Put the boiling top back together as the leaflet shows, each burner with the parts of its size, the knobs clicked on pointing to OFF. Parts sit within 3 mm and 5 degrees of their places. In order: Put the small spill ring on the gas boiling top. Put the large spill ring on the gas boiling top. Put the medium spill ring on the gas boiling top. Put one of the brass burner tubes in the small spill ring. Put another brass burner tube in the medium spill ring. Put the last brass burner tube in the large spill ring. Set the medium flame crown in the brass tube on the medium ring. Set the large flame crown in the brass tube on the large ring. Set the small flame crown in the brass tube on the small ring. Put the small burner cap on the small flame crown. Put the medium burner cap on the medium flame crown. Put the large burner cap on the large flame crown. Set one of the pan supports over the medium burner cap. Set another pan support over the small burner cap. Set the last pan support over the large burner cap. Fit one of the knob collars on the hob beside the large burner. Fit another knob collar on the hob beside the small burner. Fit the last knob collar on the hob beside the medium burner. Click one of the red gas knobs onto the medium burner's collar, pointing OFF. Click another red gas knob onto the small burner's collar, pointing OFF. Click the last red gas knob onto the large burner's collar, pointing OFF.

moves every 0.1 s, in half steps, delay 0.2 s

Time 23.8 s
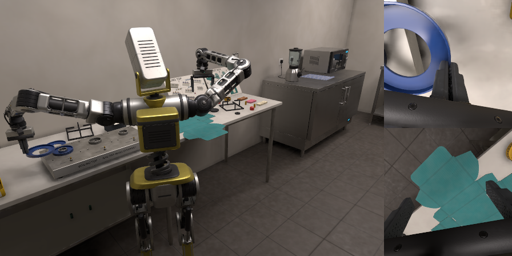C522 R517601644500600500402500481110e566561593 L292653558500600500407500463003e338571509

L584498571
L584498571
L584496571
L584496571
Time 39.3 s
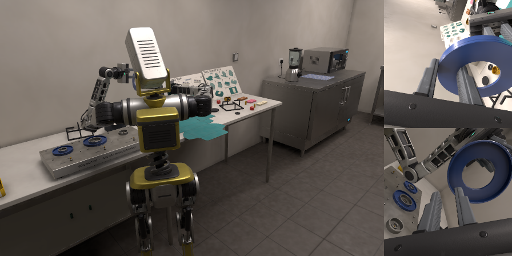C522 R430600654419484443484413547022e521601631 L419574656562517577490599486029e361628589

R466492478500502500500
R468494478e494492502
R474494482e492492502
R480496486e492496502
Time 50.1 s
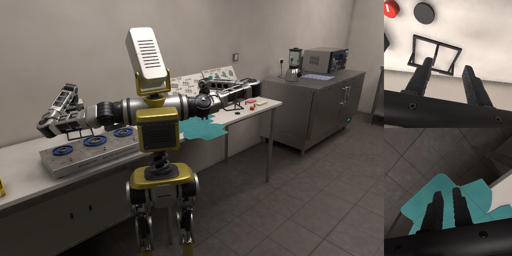C522 R520642628499600500401499483016e580586584 L324636631480591536413500450047e331615547

B500500451
R502500498 B500500443
L502500502 B500500436
B500500431
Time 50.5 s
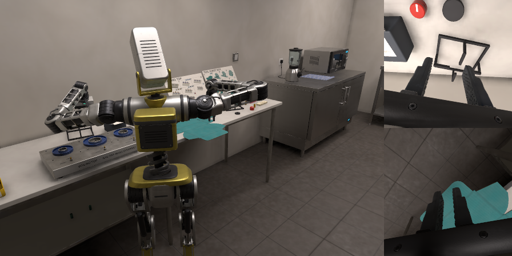C522 R530642620499600501400499494016e585586572 L336636647484591538408500460047e333615561

B500500427
B500500424
B500500422
B500500421
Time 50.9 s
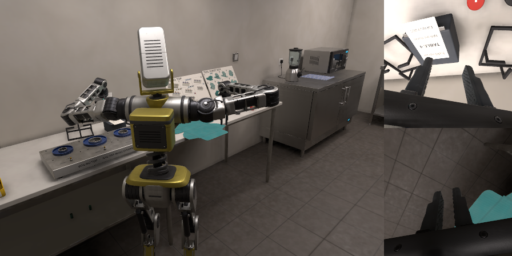C522 R549642600499600501402499518016e590586536 L367636673493591541401500484047e345615594

B500500422
B500500423
B500500426
B500500430
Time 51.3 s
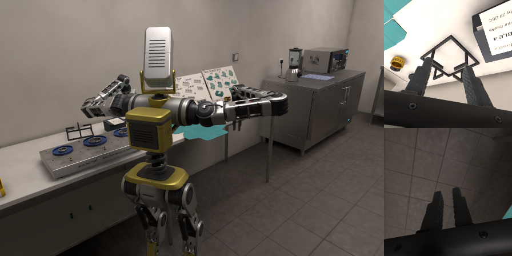C522 R563642577499600501409499542016e587586505 L403636691503591541400500508047e363615620

B500500435
B500500441
B500500448
B500500456
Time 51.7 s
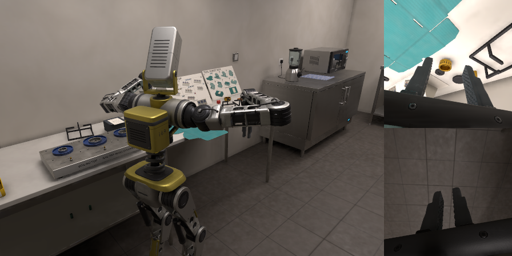C522 R569642557499600501419499558016e581586485 L434636699511591540404500527047e378615634

R500500502 L498500500 B500500464
B500500473
L498500500 B500500483
R500500502 L496500500 B500500493
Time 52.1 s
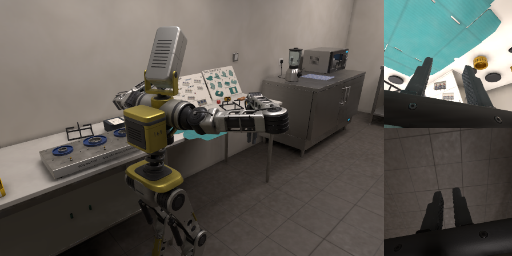C522 R571642540500600501428499570016e572586466 L459636701517591538409500541047e395615646

B507500499
B520500500
B535500500
B547500500
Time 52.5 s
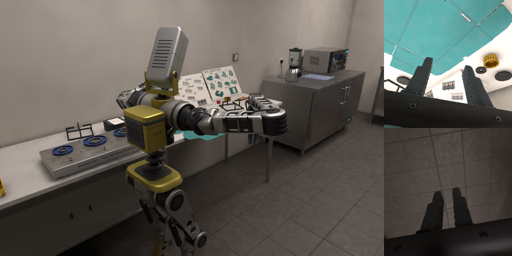C522 R572641538500600501430499571016e571586466 L463635701518591538410500543047e397615647

B553500500
B553500500
B548500500
B538500500
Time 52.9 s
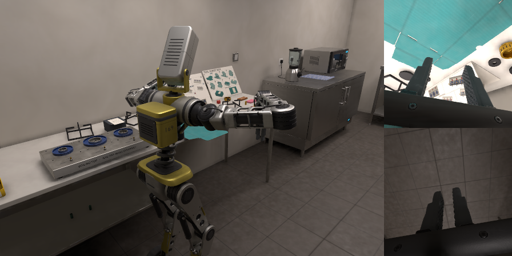C522 R585642552500600501430499571016e585586479 L477636715518591537410500543047e410615660

B524500500
B509500498
B500500489
L498496498500500500500 B498500478
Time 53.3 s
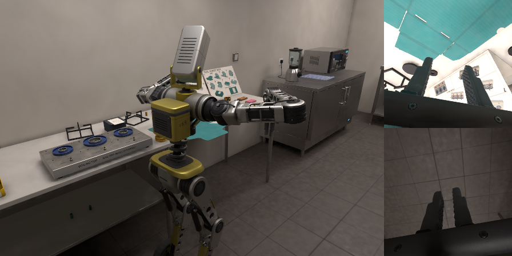C522 R599642565499600501430499571016e598586492 L490636728517591537410500543047e423615673

R500500498 L502500500 B499500474
L504502500 B500500483
L500500500
hold
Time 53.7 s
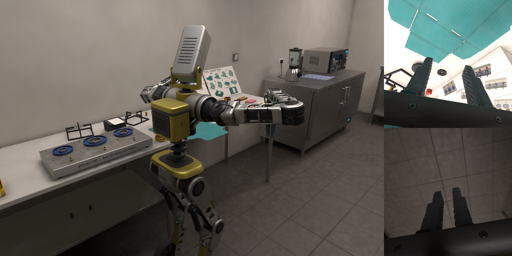C522 R598642557500600501434499576016e593586484 L500636727520591536412500548047e430615677

R500500502
hold
hold
L476506510500496500487
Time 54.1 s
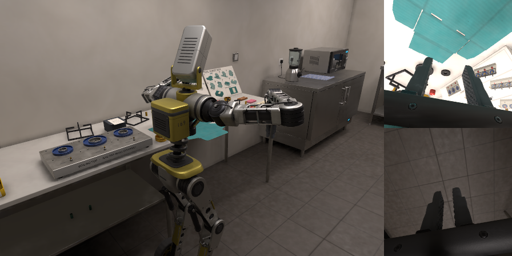C522 R598642557500600501434499576016e593586484 L500636727520591536413500548047e430615677

L448512520500492500500
L424518528500488500500
L412520533500486500500
L412520533500486500500e436370464
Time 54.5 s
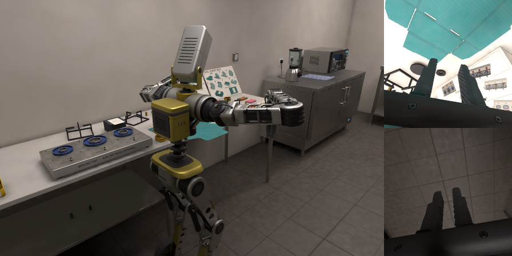C522 R598642557500600501435499576016e593586484 L492638730518591537411500545034e421609673

L416518533500486500500e462370466
L410518535500484500500e480404470
L404522535500484500500e486440474
L400522537500484500500
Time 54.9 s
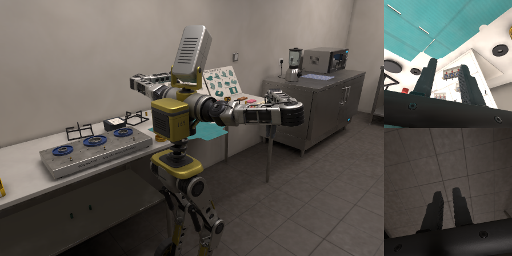C522 R598642557500600501435499576016e593586484 L475642736514591538407500536034e413588668

L398522537500484500500
L400524537500484500500
L402524537500484500500
L402524537500484500500
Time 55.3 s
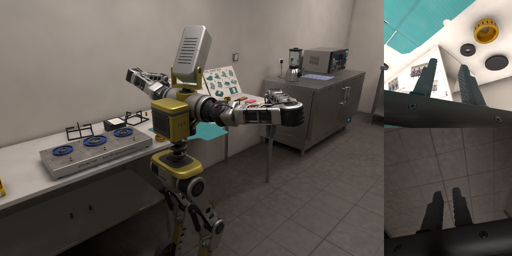C522 R598642557500600501435499576016e593586484 L453647744510591540403500524034e410579663

L400524537500484500500
L400526537500484502500
L402526535500484502500
L412528531500484500500
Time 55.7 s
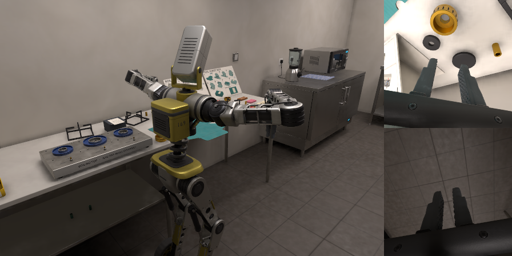C522 R598642557500600501435499576016e593586484 L431652753505591540401501512034e410583663

L424530530502486500500
L446532520500492502500
L472530510500496502500
L490520506
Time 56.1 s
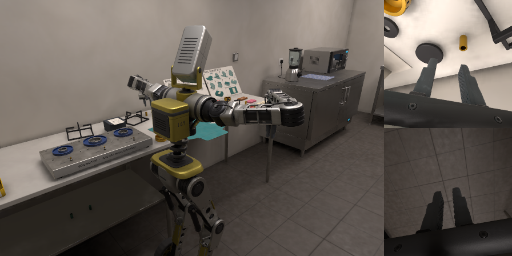C522 R598642557500600501435499576016e593586484 L411658760501591541400501500034e412592667

L496508502
hold
hold
L500502500
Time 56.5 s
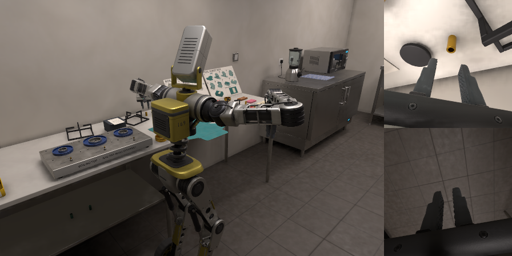C522 R598642557500600501435499576016e593586484 L407663762500591541400500499034e414597669

L500516500
L500532498
L500538498
L500534500
L500528500
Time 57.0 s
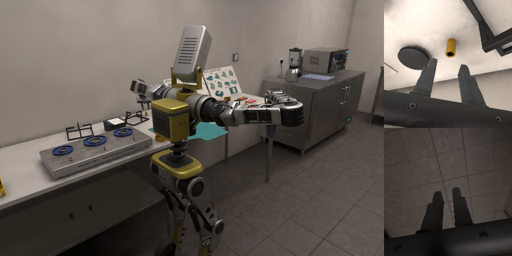C522 R598642557500600501435499576016e593586484 L407667761499591541400500499034e414599670

L500522500
hold
hold
L500500500
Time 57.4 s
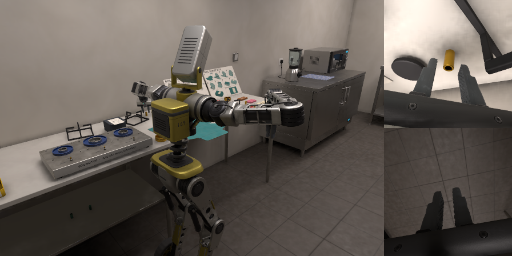C522 R598642557500600501435499576016e593586484 L407673761499591541400500499034e416602670

L500500500500500500466
hold
hold
hold
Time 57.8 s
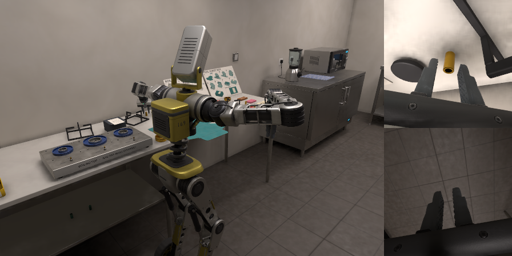C522 R598642557500600501435499576016e593586484 L407673761499591541400500499014e416602670

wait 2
L508482498
L520462496
L546456490
L574458484
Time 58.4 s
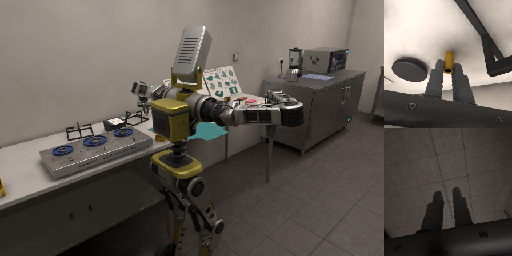C522 R598642557500600501435499576016e593586484 L408671761499591541400500499014e414599669

L588462481
L590464475
L590464471
L588464465
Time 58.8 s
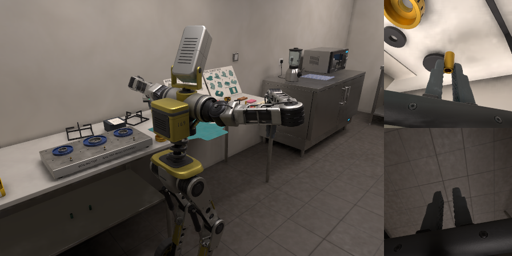C522 R598642557500600501435499576016e593586485 L425661757499591541400500499014e411590667

L584464457
L578462448
L570462440
L564464432
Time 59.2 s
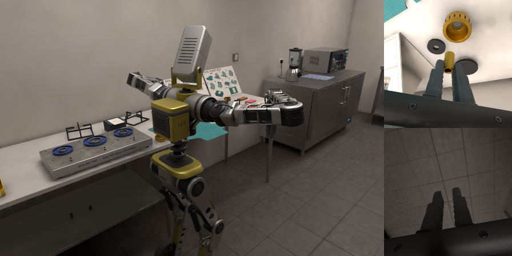C522 R598642557500600501435499576016e593586485 L444653749499591541400500499014e410583664

L558464426
L550464422
L544464418
L541466416
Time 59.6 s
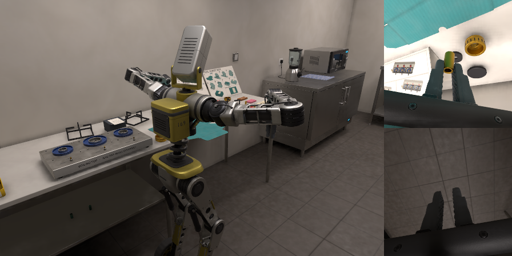C522 R598642557500600501435499576016e593586485 L456646735499591541400500499014e409577661

L532472424
L524476436
L518482454
L510490470
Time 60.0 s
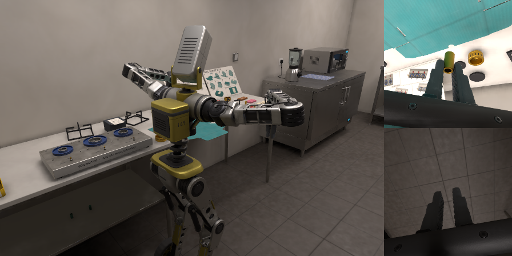C522 R598642557500600501435499576016e593586485 L466638716499591541400500499014e407569655

L506496486
L502498496
hold
hold
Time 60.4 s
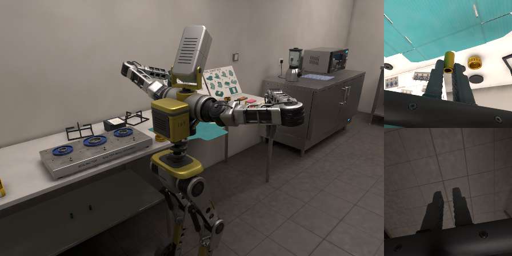C522 R598642557500600501435499576016e593586484 L468636710499591541400500499014e407567654

B499500501
B495500506
B488500516
B479499527
R498498500 L496498498 B470499538
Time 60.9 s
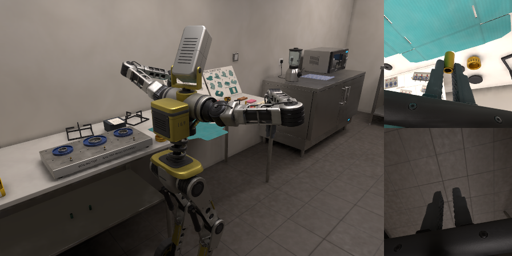C522 R597642557500600501434499575016e593586485 L466636710499591541400500498014e406567652

L496498498 B462499548
B456498557
R498500500 L496500498500498500500 B451497564
B447496570
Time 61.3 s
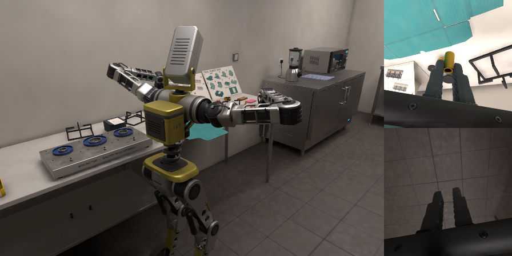C522 R588642561499600501426499567016e592586489 L440636698494591540401500487014e387567634

R500500500 B444496574
B442496575
B441496576
B443496575
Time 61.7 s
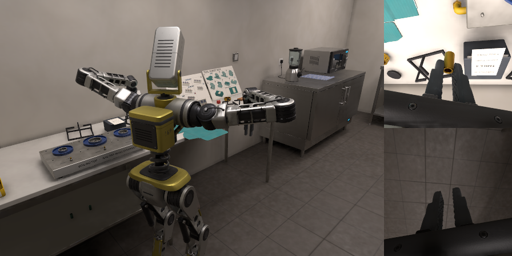C522 R567642566499600501412499547016e587585498 L390636663485591538407500462014e351567582

B445496572
B449497567
B454497560
B460498552
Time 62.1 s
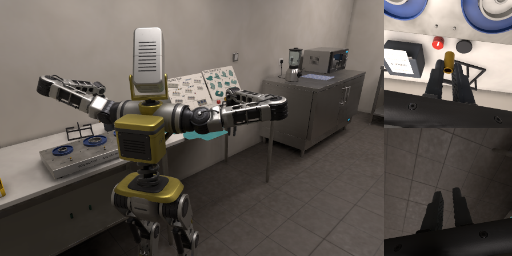C522 R548642566499600501404499529016e583585502 L356636625478591534417500445014e336567544

L502500502 B466499544
R502500500 B474499534
L500500504 B483499523
L502500504 B492500511
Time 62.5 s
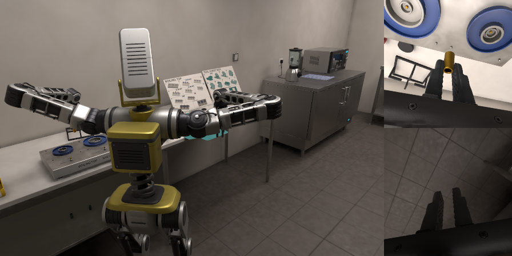C522 R534642563499600501401499512016e579585506 L334636589472591530427500432014e327567506

R502502502 L504502504 B498500507
B501500513
B500500520
B500500517
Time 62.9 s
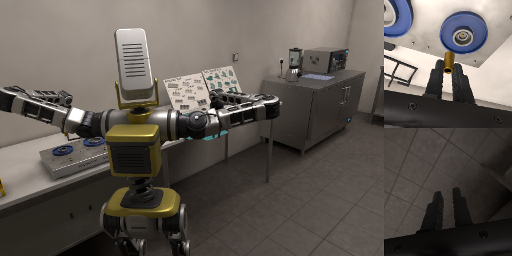C522 R529642562499600501400499507016e577586509 L329636578470591528431500428014e326568495

L498498500
hold
hold
hold
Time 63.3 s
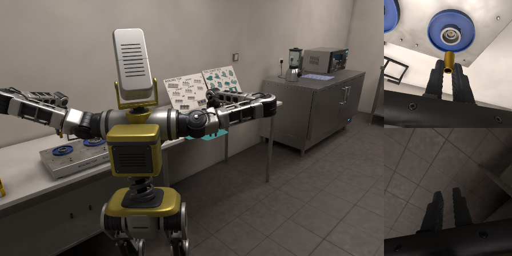C522 R526642566499600501400499503016e576586513 L326636574469591527434500425014e326568491

hold
hold
L496510502500494500500
L490522504500486500500
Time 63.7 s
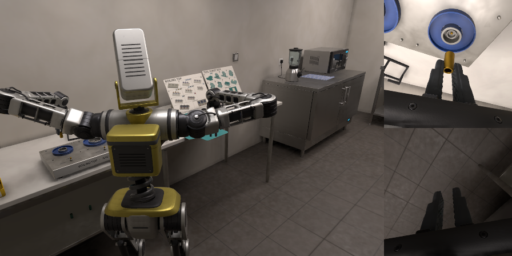C522 R527642566499600501400499503016e576586513 L326636574469591527434500425014e326568491

L486536508500478500500
L484544510500474500500
L484544508500476500500
L486538508500480500500
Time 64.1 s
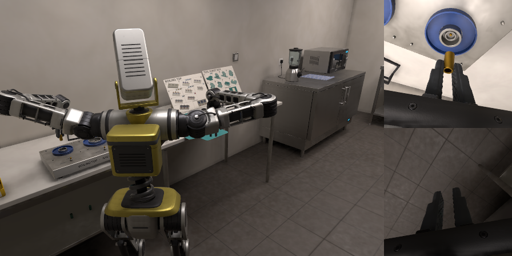C522 R527642566499600501400499503016e576586513 L323642575466591523444500417014e324570495

L492532504500488500500
L496524502500494500500
L498512500
L500504500
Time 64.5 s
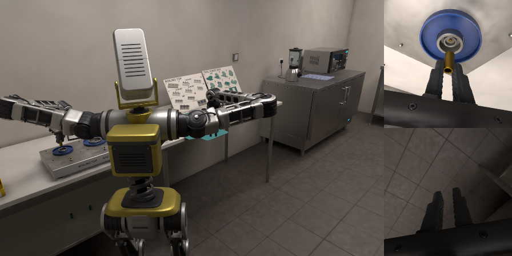C522 R527642566499600501400499503016e576586513 L321650577464591518455500411014e322578501

hold
hold
L502512500
L504526502
L504528502
